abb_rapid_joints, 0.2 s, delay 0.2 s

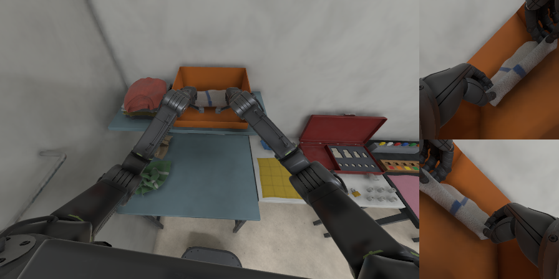R joints 52 10 -48 80 5 -57 41, 693 -5 1187, 45 9 -89, 87 18 46, 1, tips 14 39 102, 18 52 105, 3 52 104, -10 47 102, -24 50 91. L joints 38 17 -27 93 4 -61 28, 682 147 1187, 45 -2 -89, -89 4 -45, 6, tips 12 -32 103, 17 -50 104, 3 -51 105, -11 -46 102, -23 -48 92. Torso joints 940. Base. Head 7 50. Camera 132 10 1605, 63 8 -77, 12 -99 0
T_ROB_R: MoveAbsJ [51.7,10.2,-48.2,80.1,5.2,-56.9,41.1], vmax, fine, tool0;
T_ROB_R: g_MoveTo 0.7;
T_ROB_R: Set_thumb [14.4,38.6,101.5];
T_ROB_R: Set_index [17.7,51.6,105.0];
T_ROB_R: Set_middle [3.4,52.3,104.5];
T_ROB_R: Set_ring [-10.5,47.3,102.2];
T_ROB_R: Set_little [-23.6,49.7,91.3];
T_ROB_L: MoveAbsJ [38.1,16.8,-26.6,92.7,4.2,-61.1,28.0], vmax, fine, tool0;
T_ROB_L: g_MoveTo 5.8;
T_ROB_L: Set_thumb [12.3,-32.3,103.1];
T_ROB_L: Set_index [17.1,-50.1,104.5];
T_ROB_L: Set_middle [3.3,-51.2,104.7];
T_ROB_L: Set_ring [-10.8,-46.2,102.0];
T_ROB_L: Set_little [-23.5,-47.9,91.8];
Set_torso [940.4];
Set_base [0.0,0.0,0.0];
Set_head [7.0,50.4];

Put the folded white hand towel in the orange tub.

T_ROB_R: MoveAbsJ [50.6,10.6,-48.4,81.4,5.7,-58.2,41.1], vmax, fine, tool0;
T_ROB_R: g_MoveTo 0.0;
T_ROB_R: Set_thumb [14.8,45.8,98.0];
T_ROB_R: Set_index [17.1,42.6,101.9];
T_ROB_R: Set_middle [3.7,49.7,103.2];
T_ROB_R: Set_little [-22.6,48.7,91.3];
T_ROB_L: MoveAbsJ [36.8,17.2,-26.5,94.0,4.6,-62.2,28.1], vmax, fine, tool0;
T_ROB_L: g_MoveTo 0.0;
T_ROB_L: Set_thumb [14.2,-44.7,98.0];
T_ROB_L: Set_index [16.7,-43.0,101.9];
T_ROB_L: Set_middle [3.2,-47.3,102.8];
T_ROB_L: Set_ring [-10.8,-46.6,102.2];
T_ROB_L: Set_little [-23.4,-48.4,91.9];
Set_base [-0.1,0.1,0.0];
